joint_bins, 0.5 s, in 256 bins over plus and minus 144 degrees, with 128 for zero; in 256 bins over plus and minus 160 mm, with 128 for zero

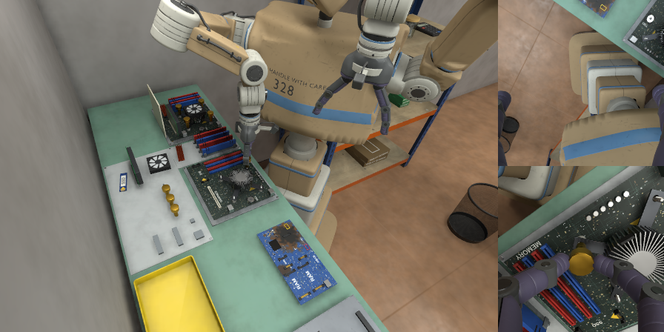R joints 116 4 -110 135 -61 5 -161, 230 -113 73, 0 -1 -100, 94 33 0, 19, tips 0 -18 145, 0 18 146. L joints 161 17 -111 108 -69 62 -90, 279 154 352, 0 0 -100, 0 -100 0, 126, tips 0 75 146, 0 -74 147. Torso joints 458. Base. Camera 846 180 719, -64 -30 -71, -45 89 3

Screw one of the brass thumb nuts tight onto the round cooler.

127 128 127 128 128 127 133 8 128 129 128 128 127 127 128 128 128 128 128 128 128 255 128 128 128 128 128 128 128 128 128 128
